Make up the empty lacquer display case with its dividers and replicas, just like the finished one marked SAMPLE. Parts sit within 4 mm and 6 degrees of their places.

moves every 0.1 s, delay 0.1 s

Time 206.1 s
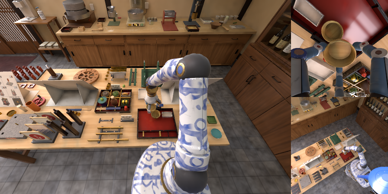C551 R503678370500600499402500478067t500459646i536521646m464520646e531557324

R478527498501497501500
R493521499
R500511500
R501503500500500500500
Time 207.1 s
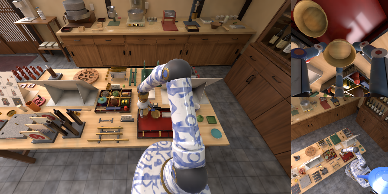C551 R495690369500600500403500474067t500459646i536521646m464521646e526564329

R500515499
R500515499
R501512500
R500509500
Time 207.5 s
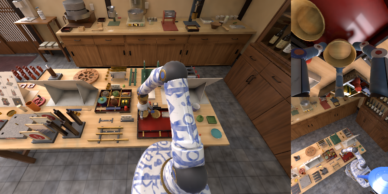C551 R495696369501600499403501474067t500459646i536521646m464521646e524568332

hold
R500501500
hold
hold
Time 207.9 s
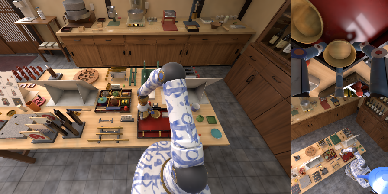C551 R495698369501600499403501474067t500459646i537521646m464521646e524569332

R500500500t500506499i492495499m508496499
Rt500502500i497498500m503499500
Rt500499500i501500500m499500500
Rt500499500i501501500m499500500
Rt500498500i501501500m498501500
R500499500t500498500i501501500m497501500
R500492500t500495500i503502500m495503500
